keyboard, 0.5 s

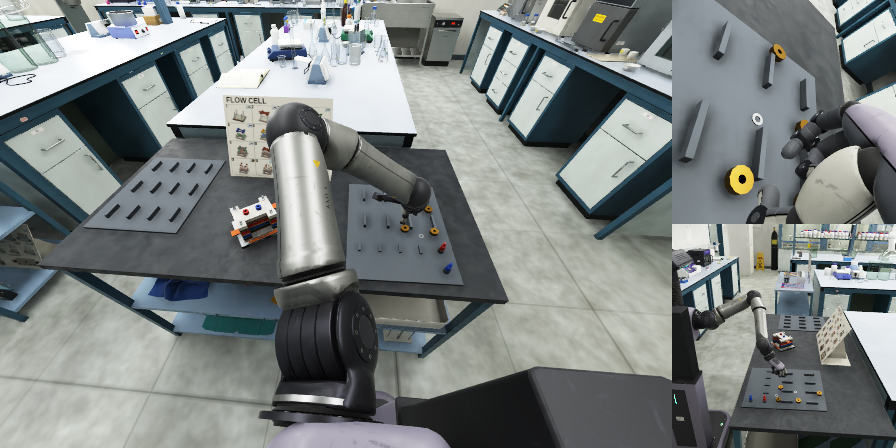R 213 520 480, -1 100 0, 52 1 85, 15, tips 14 20 91, 14 59 92, 6 37 62, -8 34 56. Base. Head -86 49. Camera 604, 0 75 66, 100 0 0

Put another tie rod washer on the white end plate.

> d46 f5 s10 e1 x1
